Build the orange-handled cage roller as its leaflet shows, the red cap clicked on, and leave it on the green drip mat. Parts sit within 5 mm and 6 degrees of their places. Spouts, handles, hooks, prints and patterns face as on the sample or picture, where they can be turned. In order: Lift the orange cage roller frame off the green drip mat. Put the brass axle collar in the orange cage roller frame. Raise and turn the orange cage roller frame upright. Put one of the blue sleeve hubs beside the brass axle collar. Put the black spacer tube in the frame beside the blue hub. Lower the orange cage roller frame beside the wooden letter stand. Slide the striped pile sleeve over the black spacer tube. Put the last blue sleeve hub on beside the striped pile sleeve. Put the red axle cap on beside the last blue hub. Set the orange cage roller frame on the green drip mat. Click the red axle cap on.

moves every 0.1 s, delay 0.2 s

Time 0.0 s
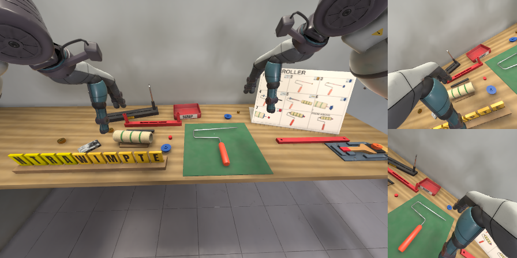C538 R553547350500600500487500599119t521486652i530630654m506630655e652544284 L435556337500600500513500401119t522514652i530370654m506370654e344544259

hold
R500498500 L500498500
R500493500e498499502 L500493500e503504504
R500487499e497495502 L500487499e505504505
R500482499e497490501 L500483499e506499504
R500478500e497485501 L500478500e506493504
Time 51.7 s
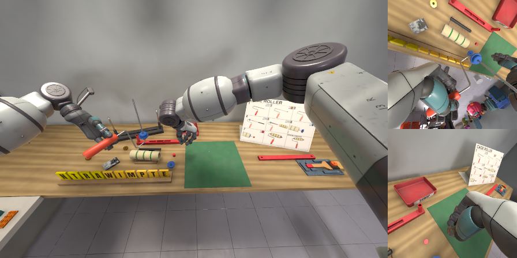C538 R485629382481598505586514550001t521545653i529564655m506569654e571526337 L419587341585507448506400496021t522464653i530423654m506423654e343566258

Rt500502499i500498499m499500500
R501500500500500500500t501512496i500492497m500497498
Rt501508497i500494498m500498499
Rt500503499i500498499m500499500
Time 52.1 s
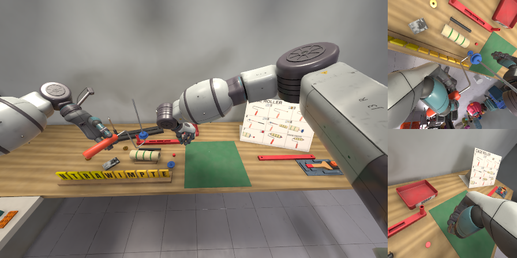C538 R484629383482598508586512550000t521549653i529564655m506565654e570526337 L419586341585507448506400496021t522464653i530423654m506423654e342566258

Rm500501501
hold
Rt500502499
B502503503
B507509508
B513516513
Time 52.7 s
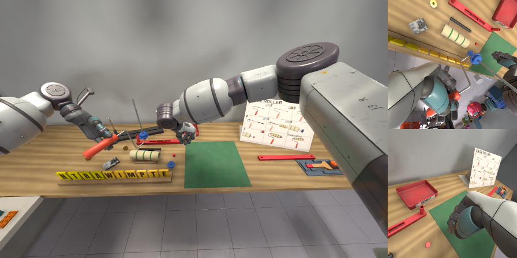C538 R484629383482598508586512550000t521549653i530564655m506564654e570526338 L419586341585507448506400496021t522464653i530423654m506423654e342566258

Rt501503500 B517523519
B521528523
B524531526
B525534528
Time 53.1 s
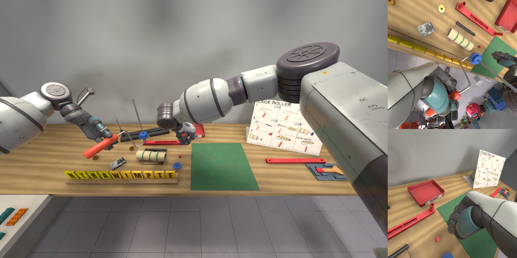C538 R484629383481598508586512550000t521549653i530564654m506564654e567526339 L419586341585507448506400496021t522464653i530423654m506423654e339566257

B525535529
Rt500502499 B525533528
B524531527
B521528524
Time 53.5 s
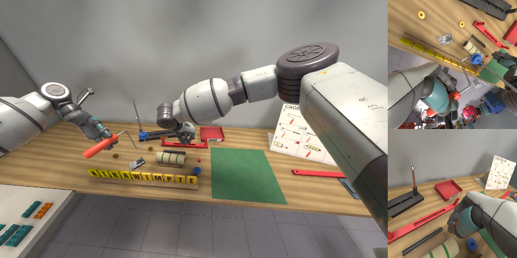C538 R484629383482598508586512550000t521550653i530565655m506564654e567526339 L419586341585507448506400496021t522464653i530423654m506423654e340566257

B517523519
Rt501502499 B512516514
Rt501503499 B507509508
hold
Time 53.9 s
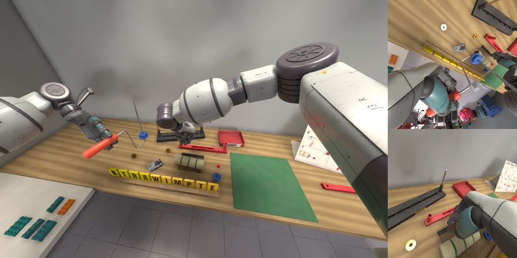C538 R484629383482598508586512550000t521550653i530565655m506564654e570526338 L419587341585507448505400496021t522464653i530423654m506423654e342566257

hold
hold
hold
hold
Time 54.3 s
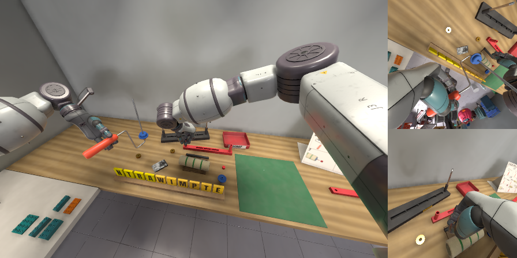C538 R484629383482598508586512550000t521550653i530565655m506564654e570526337 L419586341585507448506400496021t522464653i530423654m506423654e342566258

R496505503
R494510506t501502500
R492516508500499500500
R491520509
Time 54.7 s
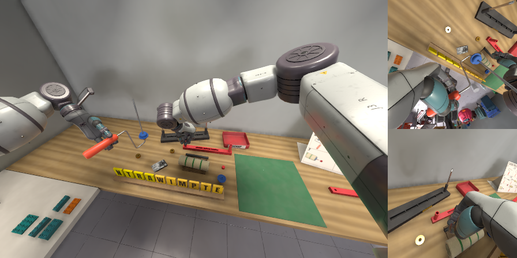C538 R483630384482598508586512550000t521550653i530565655m506564654e569527338 L419587341585507448506400496021t522464653i530423654m506423654e343566258

R492523507
R495524504500500500500
R497522502
R499519501
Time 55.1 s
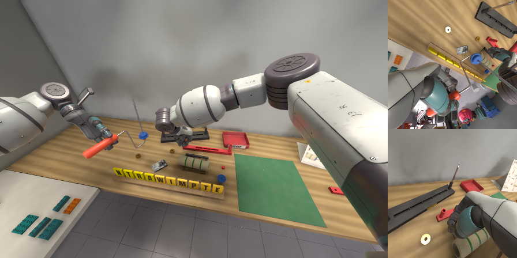C538 R480639387482598507585512551000t521549653i530565655m506564654e564534339 L419587341585507448506400496021t522464653i530423654m506423654e342566258

R500513500
R500509500
hold
hold
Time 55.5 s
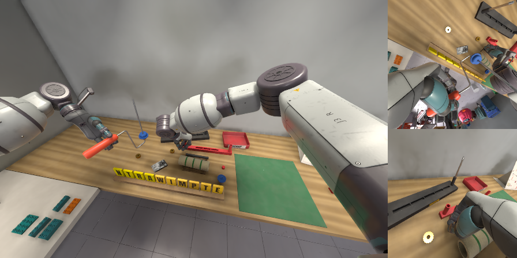C538 R479647387482598507585512551000t521549653i530565655m506564654e562538339 L419586341585507448506400496021t522464653i530423654m506423654e342566258

hold
hold
hold
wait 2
R501500500
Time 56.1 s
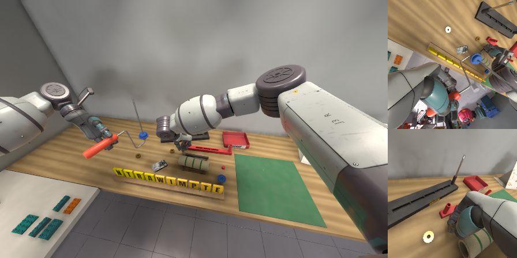C538 R479647388482598507585512551000t521549653i530565655m506564654e562538340 L419587341585507448506400496021t522464653i530423654m506423654e342566258

hold
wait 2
R501506499
R501512499
R502517499
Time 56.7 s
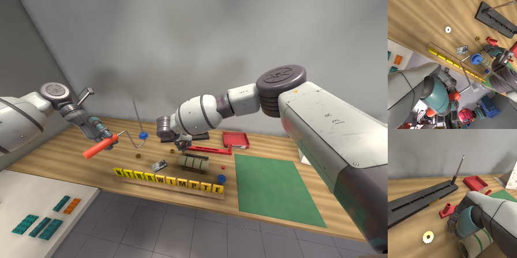C538 R479648388482598507585512551000t521549653i530565655m506564654e562539340 L419586341585507448506400496021t522464653i530423654m506423654e342566258

R504516499
R509511497
R515503497
R518500496e513495499
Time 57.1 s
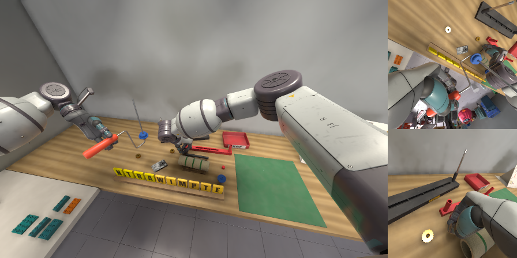C538 R481654387482598507585512551000t521549653i530565655m506564654e563543339 L419587341585507448506400496021t522464653i530423654m506423654e342566258

R519500496e515493498
R519500496
R519500496
R515501496
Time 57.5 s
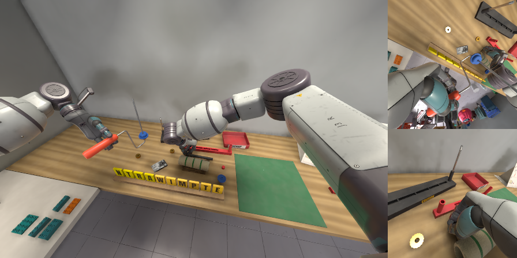C538 R488655386482598508585512551000t521549653i530565655m506564654e570540339 L419586341585507448506400496021t522464653i530423654m506423654e342566258

R511500498
hold
hold
R500499500
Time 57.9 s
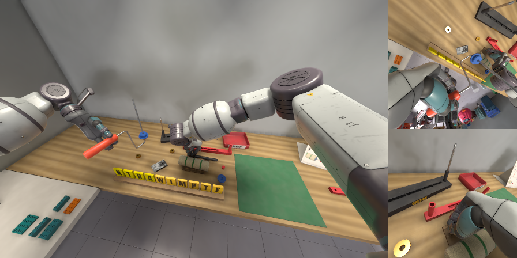C538 R494655384482598507585512551000t521549653i530565655m506564654e574540338 L419587341585507448506400496021t522464653i530423654m506423654e342566258

hold
hold
hold
R498498501500498500500t501501499i500499499m500502500
R496495502500496499500t500495500i500506500m500508500
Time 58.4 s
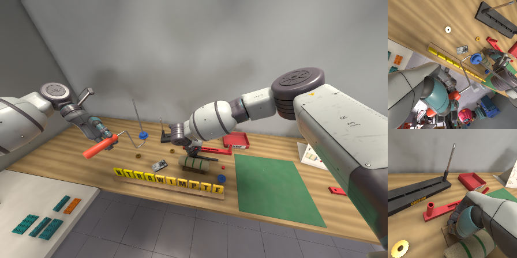C538 R494655384482598507585512551000t521549653i530565655m506564654e574540338 L419587341585507448506400496021t522464653i530423654m506423654e342566258

R496494502500492497500t500488501i500517502m500514501
R497494501499487496500t500486501i500515501m500514501
R498495500499483496500t500490500i500510500
R500496500499482496500i500503499m500504500
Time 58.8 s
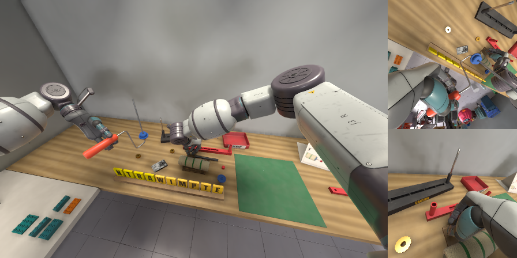C538 R493653385485599505579509561018t521539654i530578656m506577655e574537338 L419587341585507448506400496021t522464653i530423654m506423654e343566258

R501497500499482496500
R500497500499482496500
R500497500499482496500
R500497500499482496500e510497498
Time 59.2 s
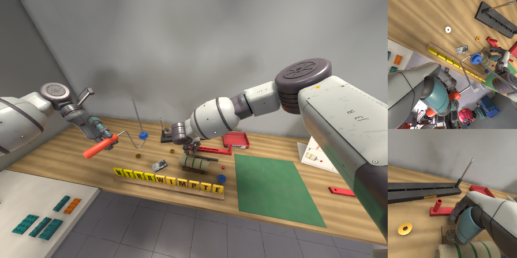C538 R493651385491600500560506580025t521535653i530581655m506581655e575534338 L419587341585507448506400496021t522464653i530423654m506423654e342566258

R500496500499482496500e513505498
R501497500500482496500
R503497500500483496500
R507497498499485497500
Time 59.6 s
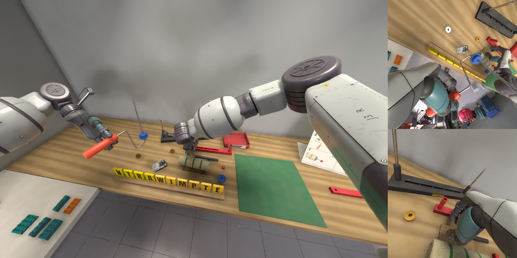C538 R493650385498600497536504593026t521535653i530581655m506581655e580533336 L419586341585507448506400496021t522464653i530423654m506423654e342566258

R521499494499490498500e530502492
R537501490500495499500e547511487
R549502487500498500500
R553503486
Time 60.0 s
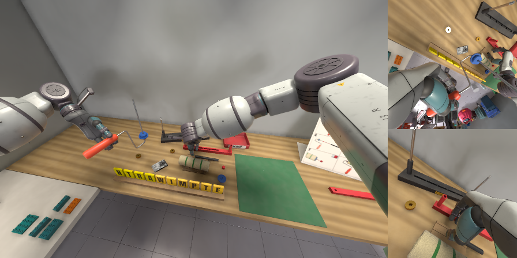C538 R503649383503600496521503598026t521535653i530581655m506581655e592533333 L419587341585507448505400496021t522464653i530423654m506423654e343566258

R551502487e554511476
R547504487e553514474
R537506491
R523505495
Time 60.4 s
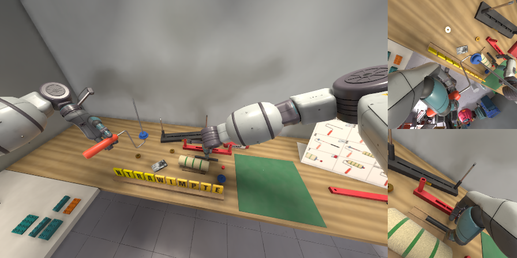C538 R524650377502600496520503598026t521535653i530581655m506581655e614537323 L419587341585507448506400496021t522464653i530423654m506423654e342566258

R510504497
hold
Lt502469489i499522491m501511495
hold
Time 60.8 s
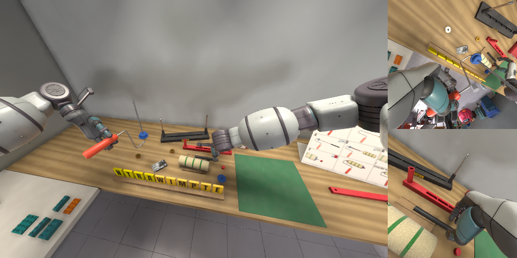C538 R530652375502600496520503598026t521535653i530581655m506581655e619538320 L419586341585507448506400496021t522464653i530423654m506423654e342566258

hold
R501504499
R501509498
R500514498
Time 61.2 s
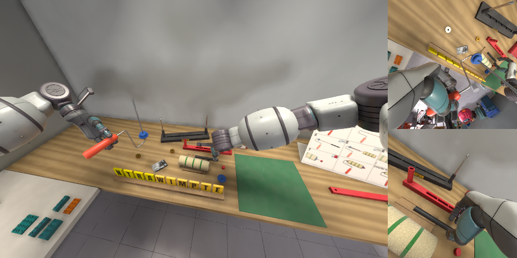C538 R530652375503600496520503598026t521535653i530581655m506581655e619538320 L419586341585507448506400496021t522464653i530423654m507423654e342566258

R500514500
R500511500
R500507500
hold
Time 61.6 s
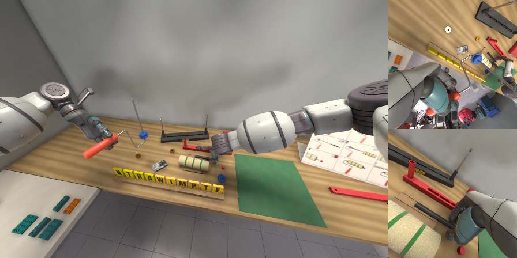C538 R531658375503600496520504598026t521535653i530581655m506581655e618541321 L419586341585507448506400496021t522464653i530423654m507423654e342566258

hold
hold
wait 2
R500501499t500503500i500497500m500496500
Rt500505500i500496500m500494500
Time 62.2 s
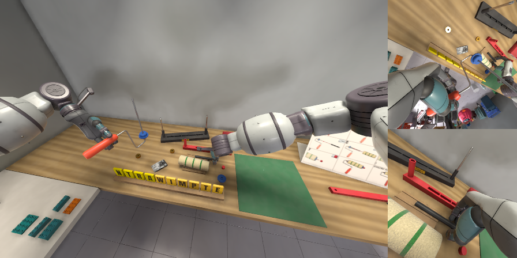C538 R531658375503600496520503598025t521535653i530581654m506581655e618542321 L419586341585507448506400496021t522464653i530423654m507423654e342566258

Ri500495500m500494500
Rt500504500i500495500m500494500
R500500499t500504500i500495500m500494500
Rt500504500i500494500m500494500
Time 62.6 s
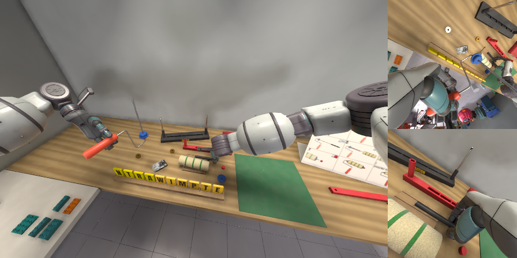C538 R530658375502600496520503598015t521540653i530577655m506574655e618542321 L419586341585507448506400496021t522464653i530423654m507423654e342566258

Rt500499500i500494500m500499499
Ri500494500
R500501500t501513496i500493497m500494497
Rt503526491i500486493m500490496
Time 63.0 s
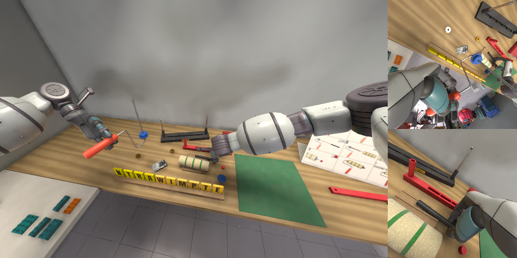C538 R530658375502600496520503598012t521539654i530572656m506571655e618542321 L419586341585507448506400496021t522464653i530423654m507423654e342566258

R500499500t504535486i499481491m501488495
R500494500
R500485500t503532487m501488495
R501476499
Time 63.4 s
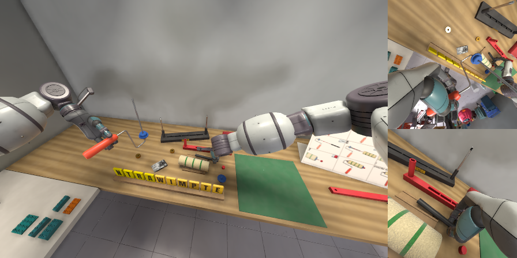C538 R530657374503600496520503598008t522542653i529571654m506570654e619541321 L419586341585507448506400496021t522464653i530423654m507423654e342566258

R501469498e507480494
R500464498499500500500e506477494
R497464498497503500500e501478497 Lt504469489
R494469496494506500500
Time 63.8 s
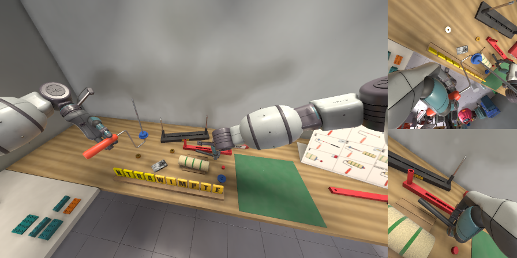C538 R531645374502600496520503598007t522542653i529571654m506570655e621534319 L419586341585507448506400496021t522464653i530423654m507423654e342566258

R489471496490509500500
R486474494488511499500
R484476493486513499500
R483476492486514499500
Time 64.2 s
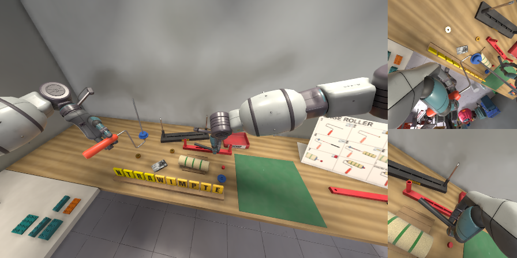C538 R527632371501599483532515593007t522542653i529571654m506570655e618527320 L419586341585507448506400496021t522464653i530423654m507423654e342566258

R483476492486514499500
R483477492486513499500e478489510
R484477493485514500500e479490509
R484477493485514500500
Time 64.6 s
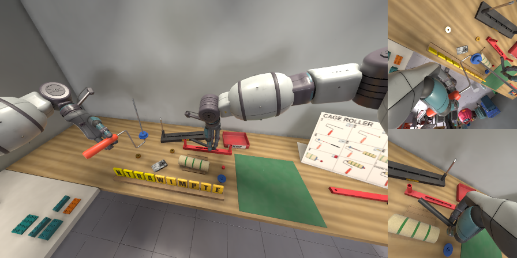C538 R520622367497593464550533580007t522542653i529571654m506570655e609522324 L419586341585507448506400496021t522464653i530423654m507423654e342566258

R484477492486514499500
R484477492486513499500
R484478492486513499500
R485478492485514500500
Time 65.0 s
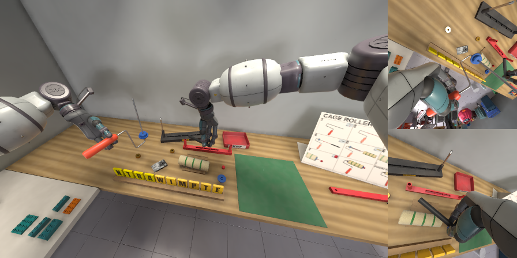C538 R512611363488584447565547560007t522542653i529571654m506570655e602519327 L419586341585507448506400496021t522464653i530423654m507423654e342566258

R485478491485514500500
R485478491486514500500e485496505
R485478491486513499500e485497505
R485477492486513499500t502531488m501487494
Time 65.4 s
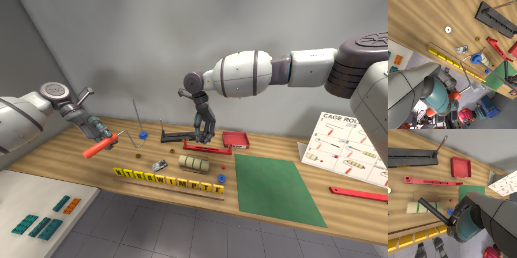C538 R505601358476571434575556534007t522542653i529571654m506570655e596519329 L419586341585507448506400496021t522464653i530423654m507423654e342566258

R485480491486514500500
R485478491486514500500
R486479490486513500500
R486479490486513500500
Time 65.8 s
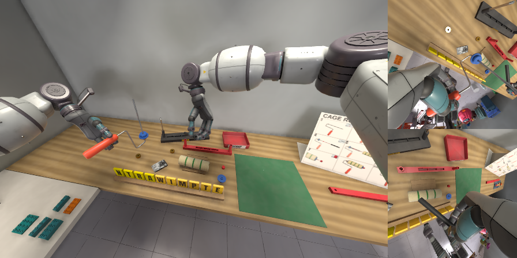C538 R498591354462558428580560505007t522542653i529571654m506569655e592519331 L419587341585507448506400496021t522464653i530423654m507423654e343566258

R486478490485514500500e496502502
R485478490485514500500e497500501
R484477493486513500500e497500501
R482475496486513500500
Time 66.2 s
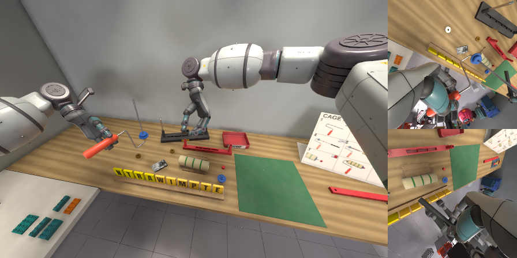C538 R491581349447543427579557476007t522542653i529571654m506569655e590520332 L419587341585507448506400496021t522464653i530423654m507423654e342566258

R477471502485513500500
R473465509485512500500
R470464514484512500500e475499507
R468463516484512500500
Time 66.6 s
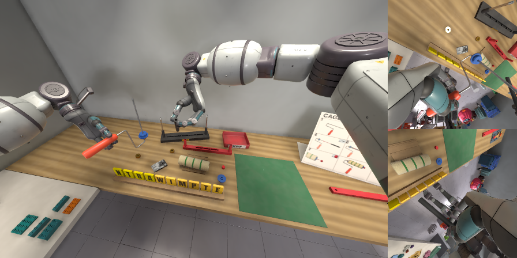C538 R481566350433528431572549451007t522542653i529571654m506569655e586520333 L419586341585507448506400496021t522464653i530423654m507423654e342566258

R467462516485512500500
R467462516485512500500
R468461516484512500500e476499504
R468461516484512500500
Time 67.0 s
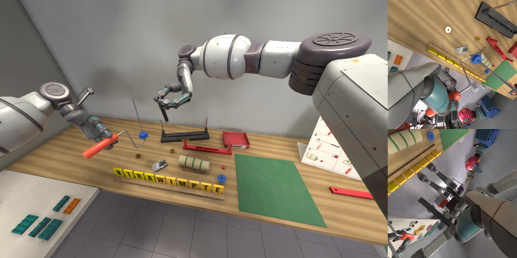C538 R466549357422514439562534429007t522542653i529571654m506569655e575520336 L419586341585507448506400496021t522464653i530423654m507423654e342566258

R467461515485512500500t501531488m501487493
R467461515485513500500
R469464514485512500500
R472468513486511500500e486499501
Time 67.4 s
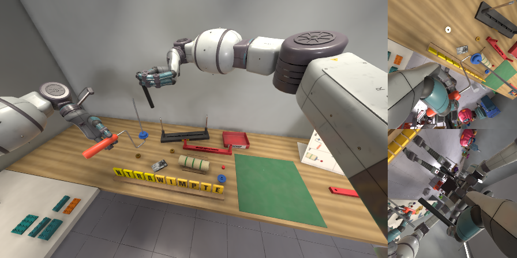C538 R451532364413503452548515414007t521542653i529571654m506569654e565519337 L419586341585507448506400496021t522464653i530423654m507423654e343566258

R478481509490509501500e491499501
R486493505494506501500
R493502502
R498505500499502500500
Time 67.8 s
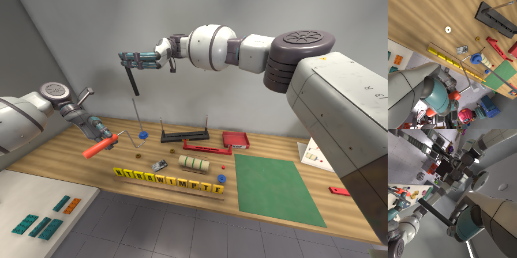C538 R442523369407497462538501407007t521542653i529571654m506569654e560519337 L419587341585507448506400496021t522464653i530423654m507423654e343566258

R500504500
hold
hold
hold
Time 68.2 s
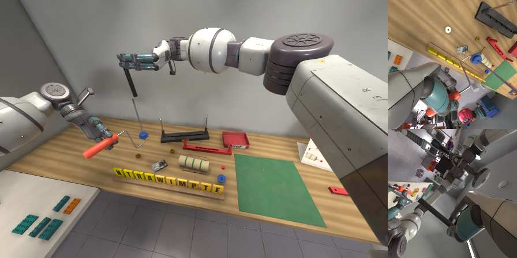C538 R441524369407496464536500407007t521542653i529571654m506569654e561520337 L419587341585507448506400496021t522464653i530423654m507423654e342566258

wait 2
R500500499501500503500
R499501497503500505500
R499503496505500507500
R499502497506500508500
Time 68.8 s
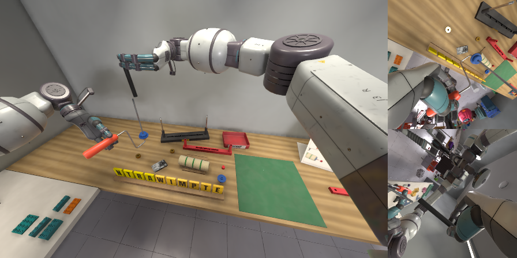C538 R441524369407494464536502407007t521542653i529571654m506569654e561521338 L419587341585507448506400496021t522464653i530423654m507423654e342566258

R500503498504500505500
R500505499502500502500
R500507500
R499507500
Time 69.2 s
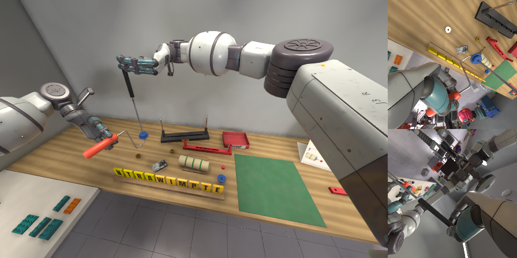C538 R440525368408489463535511407007t521542653i529571654m506569654e563523338 L419587341585507448506400496021t522464653i530423654m507423654e342566258

R499506500
R500504499
hold
hold
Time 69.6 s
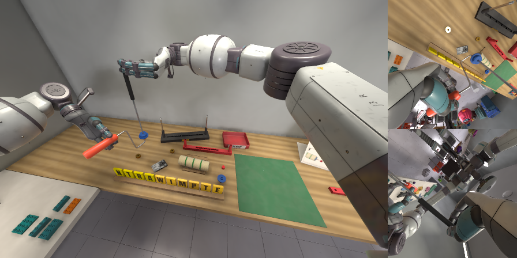C538 R440528368408488463535512407007t521542653i529571654m506569654e563524338 L419587341585507448506400496021t522464653i530423654m507423654e342566258

R500500500
hold
hold
R500505500t499525491i501485495m501488494
